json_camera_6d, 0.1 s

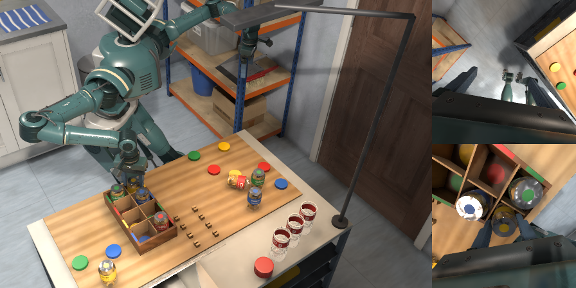R -305 144 1621, -3 75 66, -99 -13 11, 51. L 138 -336 1942, -4 75 67, -32 62 -71, 110. Base. Camera 1292, 4 -74 -67
{"right": {"position": [-0.305, 0.144, 1.621], "rotation": [-0.166, 0.651, -0.741, -0.986, -0.131, 0.106], "gripper": 0.051}, "left": {"position": [0.138, -0.336, 1.942], "rotation": [0.945, 0.241, -0.220, -0.325, 0.622, -0.713], "gripper": 0.110}, "base": [0.000, 0.000, 0.000]}

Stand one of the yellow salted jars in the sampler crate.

{"right": {"position": [-0.305, 0.146, 1.622], "rotation": [-0.166, 0.650, -0.742, -0.986, -0.131, 0.105], "gripper": 0.049}, "left": {"position": [0.138, -0.336, 1.942], "rotation": [0.945, 0.242, -0.220, -0.325, 0.622, -0.713], "gripper": 0.110}, "base": [0.000, 0.000, 0.000]}
